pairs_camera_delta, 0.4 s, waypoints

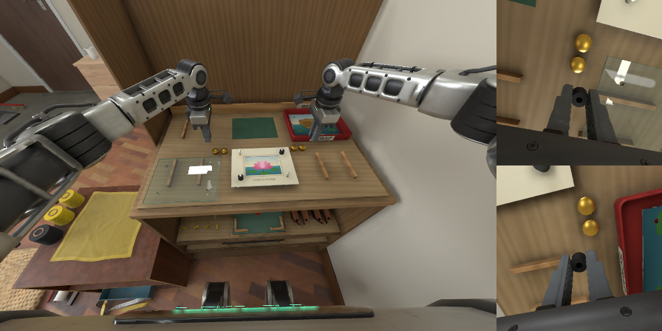R 234 -107 591, 0 63 78, -6 -77 63, 17. L -143 -103 588, 0 63 78, 6 77 -63, 17. Base. Camera 1273, 0 -63 -78

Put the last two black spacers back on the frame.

R: position x=-102 y=+101 z=-86 rotation rx=-0.2 ry=-0.1 rz=+0.1 grip=-4 | L: position x=+112 y=+20 z=-20 grip=-4 | base forward=+0 left=+0 turn_left=+0.0
